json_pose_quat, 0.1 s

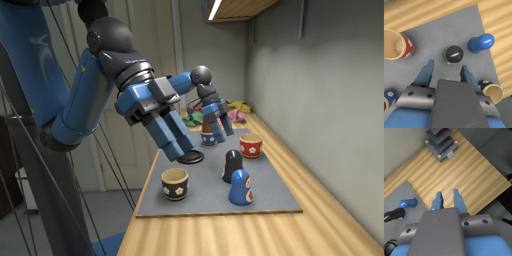R 460 -436 296, 51 -29 -81, -50 -87 0, 28. L 581 -37 163, 35 -20 -92, -51 -86 0, 67. Base. Camera 498 -786 449, -4 95 -32, 100 3 -6
{"right": {"position": [0.460, -0.436, 0.296], "rotation": [0.080, 0.920, -0.244, 0.297], "gripper": 0.028}, "left": {"position": [0.581, -0.037, 0.163], "rotation": [0.052, 0.944, -0.258, 0.198], "gripper": 0.067}, "base": [0.000, 0.000, 0.000]}

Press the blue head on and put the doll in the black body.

{"left": {"position": [0.592, -0.101, 0.155], "rotation": [0.067, 0.926, -0.311, 0.203]}}
